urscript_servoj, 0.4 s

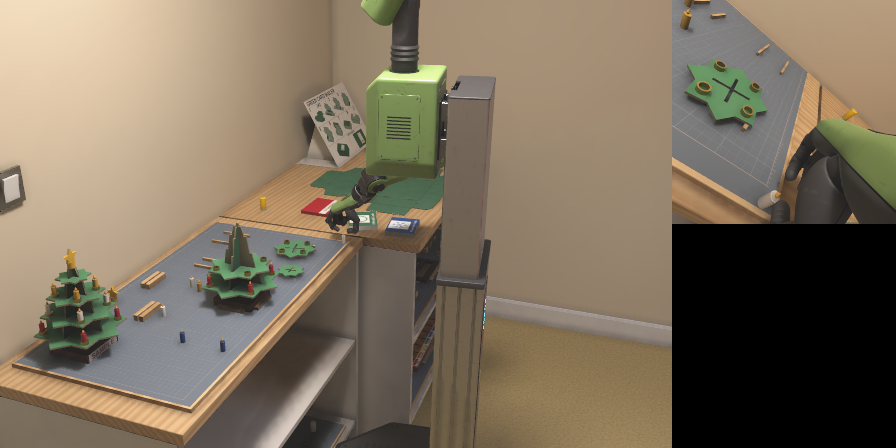R joints -42 47 122 -49 52, 283 -355 46, -2 -11 -99, 98 -22 0, 13, tips 18 27 106, 17 67 108, 6 43 74, -10 40 66. Torso joints 800. Base. Camera -221 1700 949, 23 -90 -38, -97 -24 -1
servoj([-0.7363, 0.8132, 2.1266, -0.8607, 0.9062])
rq_move(220)
set_thumb([0.018, 0.027, 0.106])
set_index([0.017, 0.067, 0.108])
set_middle([0.006, 0.043, 0.074])
set_ring([-0.010, 0.040, 0.066])
set_torso([0.800])
set_base([0.000, 0.000, 0.0000])

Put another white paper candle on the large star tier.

servoj([-0.6935, 0.7218, 2.0443, -0.8088, 0.8104])
set_middle([0.006, 0.043, 0.073])
set_base([0.000, 0.000, -0.0005])
